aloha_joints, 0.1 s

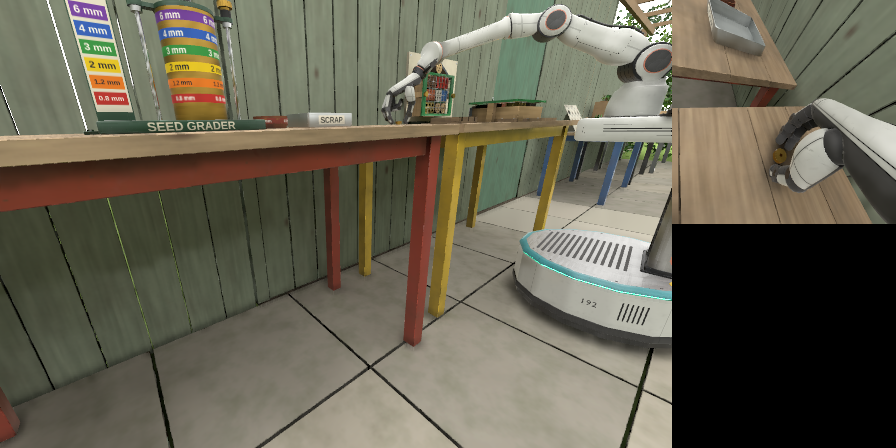R joints -30 58 47 -3 46 -27, 777 471 822, 0 0 -100, 76 65 0, 40, tips 21 35 177, 34 97 178, 9 97 178, -14 57 94, -30 56 85. Torso joints 399. Base. Camera -27 1587 807, 70 -63 -33, -67 -74 -2
[-0.529, 1.004, 0.812, -0.045, 0.808, -0.477, 0.30, 0.021, 0.035, 0.177, 0.034, 0.097, 0.178, 0.009, 0.097, 0.178, -0.014, 0.057, 0.094, -0.030, 0.056, 0.085, 0.399, 0.000, 0.000, 0.000]

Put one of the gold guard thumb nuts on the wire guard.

[-0.529, 1.004, 0.812, -0.045, 0.807, -0.477, 0.25, 0.021, 0.042, 0.177, 0.034, 0.092, 0.178, 0.009, 0.093, 0.178, -0.014, 0.058, 0.093, -0.030, 0.056, 0.085, 0.399, 0.000, 0.000, 0.000]
